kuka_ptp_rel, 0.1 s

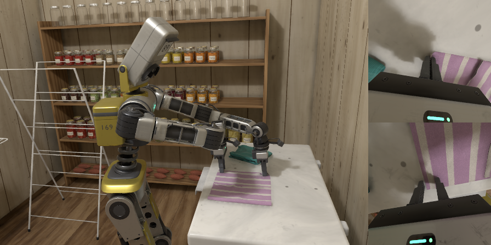R joints 74 -7 -98 73 -109 81 -82, 402 108 867, 8 -3 -100, -25 -97 1, 28. L joints 68 4 -73 45 -118 77 24, 590 49 865, 13 -5 -99, -26 -97 2, 3. Torso joints 458. Base. Camera 253 -1268 1535, -2 95 -30, 100 0 -4

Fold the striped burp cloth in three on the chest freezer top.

R: PTP_REL {A1 -0.16, A2 -0.07, A3 -0.13, A4 -0.19, A5 -0.10, A6 -0.17, A7 -0.05}
L: GRIP(4.2)
